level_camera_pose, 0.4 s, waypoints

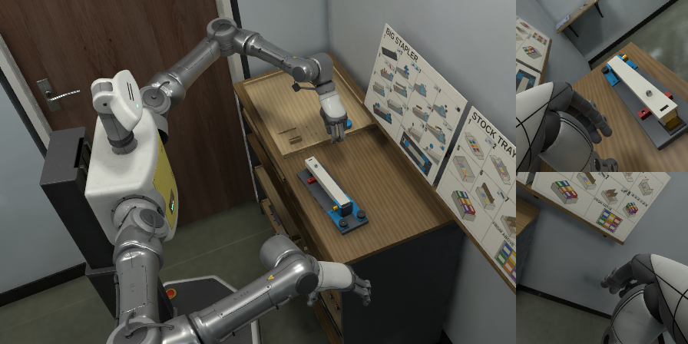R 30 1175 694, 0 100 0, 100 0 8, 104, tips 9 -10 133, 25 112 135, 7 113 135, -11 113 131. L 76 1310 1373, 0 100 0, -39 1 92, 28, tips 15 -28 134, 25 -71 136, 6 -72 135, -11 -43 71. Base. Camera 1428, -10 72 68, 99 13 0
R507794423500600500600500508104t500500500i500500500m500500500r500500500 L519828593500600500461501592028t500500500i500500500m500500500r500500500 B500500500

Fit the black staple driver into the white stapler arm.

L521829618500600500464500593019t501493498i500504498m500504498r500500501
